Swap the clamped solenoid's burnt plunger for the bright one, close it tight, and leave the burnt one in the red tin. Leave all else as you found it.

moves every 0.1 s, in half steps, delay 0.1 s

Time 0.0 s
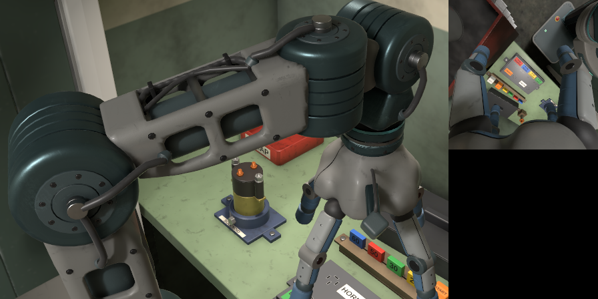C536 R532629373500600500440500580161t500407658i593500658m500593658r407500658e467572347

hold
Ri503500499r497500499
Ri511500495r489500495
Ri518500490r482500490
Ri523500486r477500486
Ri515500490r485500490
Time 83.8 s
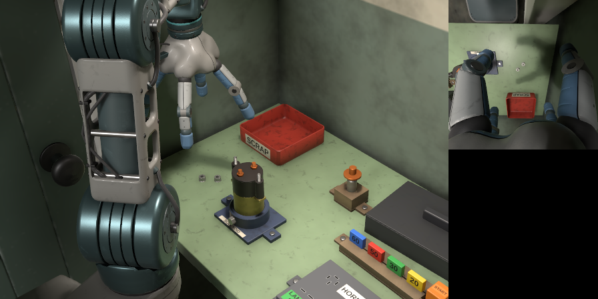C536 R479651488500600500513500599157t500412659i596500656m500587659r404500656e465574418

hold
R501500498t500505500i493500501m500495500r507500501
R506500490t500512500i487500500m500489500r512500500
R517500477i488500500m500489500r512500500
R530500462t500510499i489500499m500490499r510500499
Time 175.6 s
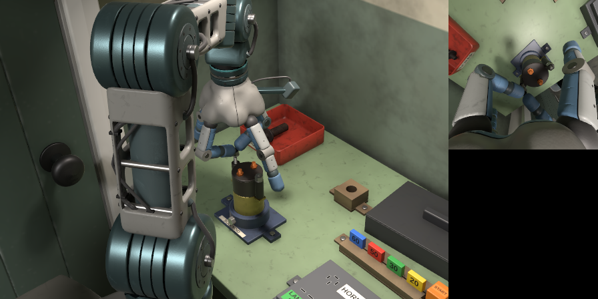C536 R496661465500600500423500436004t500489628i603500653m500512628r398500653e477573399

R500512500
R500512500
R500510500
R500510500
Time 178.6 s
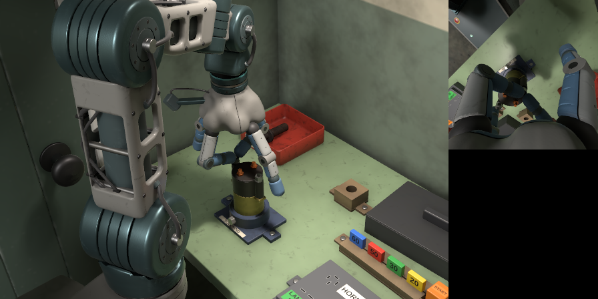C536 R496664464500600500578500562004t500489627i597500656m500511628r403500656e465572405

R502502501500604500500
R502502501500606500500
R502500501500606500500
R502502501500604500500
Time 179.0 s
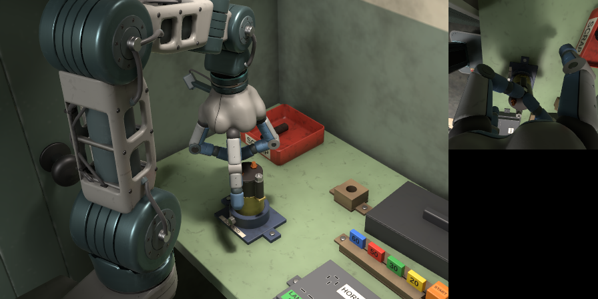C536 R496664464500600500600500491004t500489627i597500656m500511628r403500656e462572407

R502502501500604500500
R502502501501604498500
R502502501501604498500
R502502501500604500500
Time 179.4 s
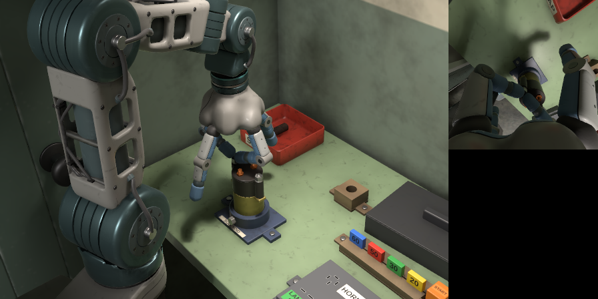C536 R496664464500600500566500425004t500489627i597500656m500511628r403500656e458572410

R502502501500598500500
R502502501500564500500
hold
hold
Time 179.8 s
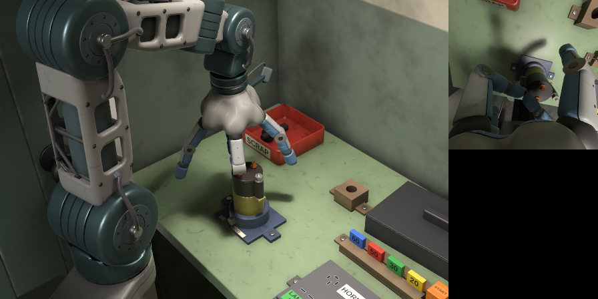C536 R496664465500600500507500400004t500489627i597500656m500511628r403500656e455572412

hold
R500500500500500500500
hold
hold
hold
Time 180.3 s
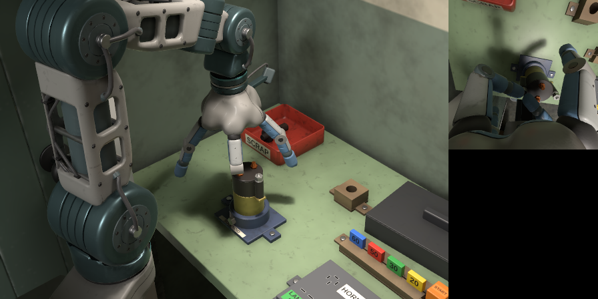C536 R496664465500600500504500400004t500489627i597500656m500511628r403500656e454572412

R502500501500496500500t500503498m500497498
Rt500501500m500499500
R502502501500496500500t500498500m500502500
R502502501500488500500t500496500m500504500
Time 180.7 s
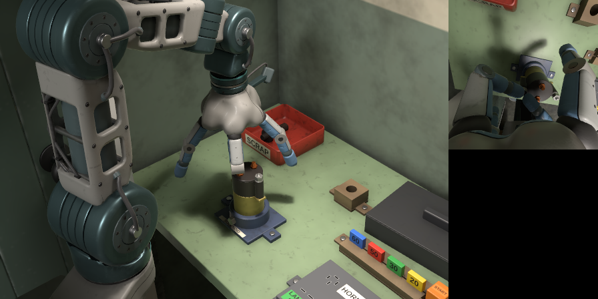C536 R496664465500600500506500400004t500489628i597500656m500512628r403500656e454572412

R500502500500452500500t500491500i505500498m500509500r495500498
R500500500500414500500i516500492m500509500r485500491
R501500498500394500500t500495500i516500491m500506500r485500491
R501500498499390502500i517500489m500502500r486500491
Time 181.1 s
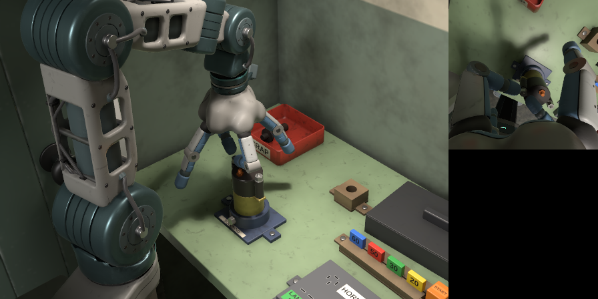C536 R496664465500600500547500412020t500481628i606500652m500520628r394500652e456572411

R500500500499390502500i513500490r487500490
R500500500500390500500i510500492r489500491
R500500500500390500500i507500494r492500493
R500500500500392500500
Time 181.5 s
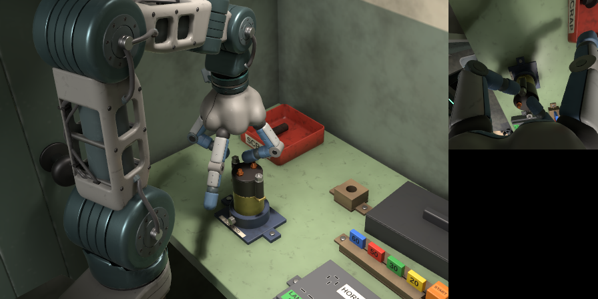C536 R496664465500600500596500473022t500480628i621500641m500521628r379500641e460572408

R500500500500392500500
R500500500500390500500
R500500500500390500500
R500500500499390502500
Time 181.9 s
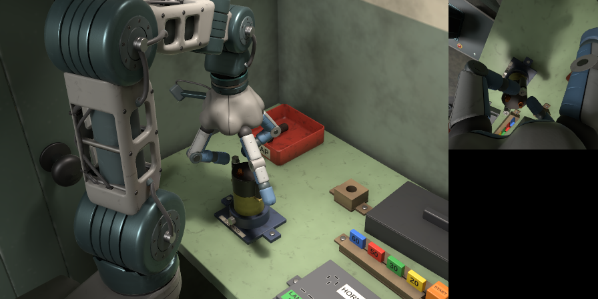C536 R496664465500600500586500550022t500480628i624500638m500521628r377500639e464572406

R500500500499390502500
R500500500500392500500
R500500500500392500500
R500500500500390500500
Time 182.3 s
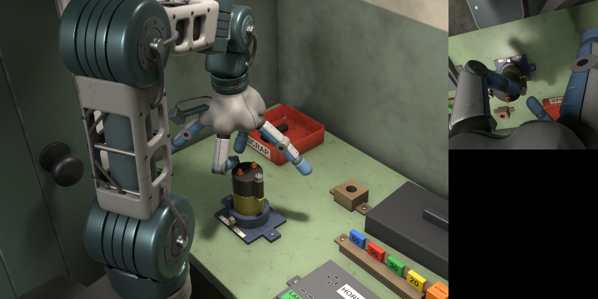C536 R496664465500600500524500597022t500480628i624500638m500521628r377500638e468572404

R500500500500390500500
R501500498500392500500
R501500498500392500500
R500500500500390500500
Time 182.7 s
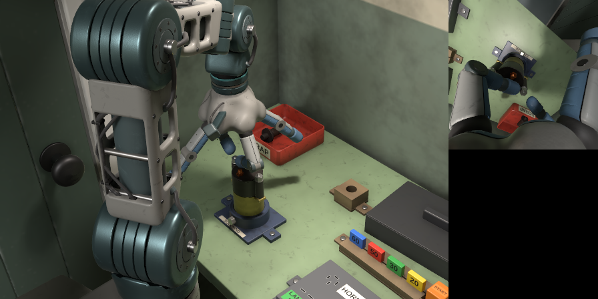C536 R496664465500600500447500585022t500480628i624500638m500521628r377500638e471573402

R499500502500390500500
R500500500500390500500
R500500500500390500500
R500500500500392500500
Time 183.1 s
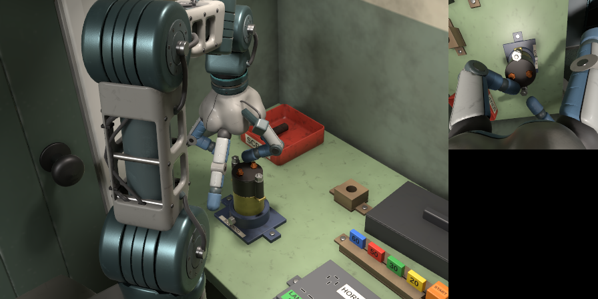C536 R496664465500600500402500521022t500480628i624500638m500521628r377500638e474573401

R500500500500392500500
R500500500500398500500
R501500498500434500500
hold
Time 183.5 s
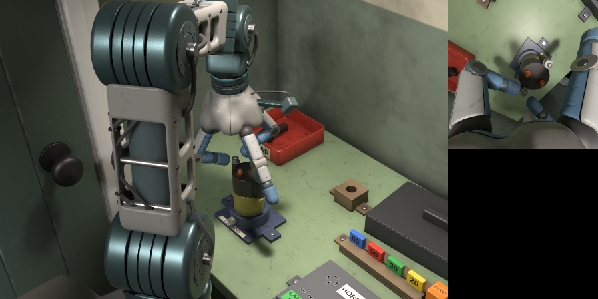C536 R496664465500600500414500449022t500480628i624500638m500521628r377500638e476573400

R500500500
hold
hold
Rt500505500m500495500
hold
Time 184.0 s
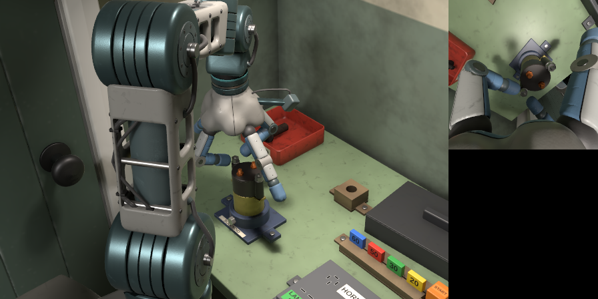C536 R496664465500600500416500446022t500480628i624500638m500521628r377500638e477573400

Rt500505500m500495500
Rt500505500m500495500
Rt500505500m500495500
Rt500505500m500495500
